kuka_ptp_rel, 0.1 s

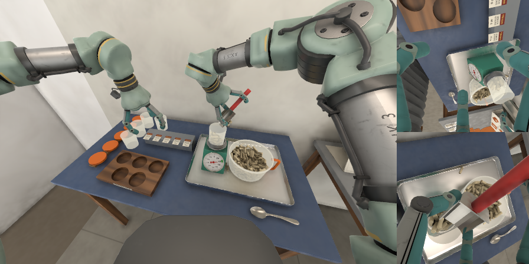R joints 124 4 -126 79 -116 106 -3, 610 -125 1076, 35 -51 -78, -84 -55 -2, 88, tips 0 -11 147, 67 41 145, -54 42 145. L joints 120 40 -107 99 -96 95 33, 514 185 1069, 10 -15 -98, 99 13 9, 96, tips 0 56 147, 48 -28 147, -49 -28 147. Torso joints 324. Base. Head 0 40. Camera 112 1 1368, 76 0 -65, 0 -100 0

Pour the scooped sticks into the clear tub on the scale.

R: GRIP(73.7)
L: GRIP(96.5)
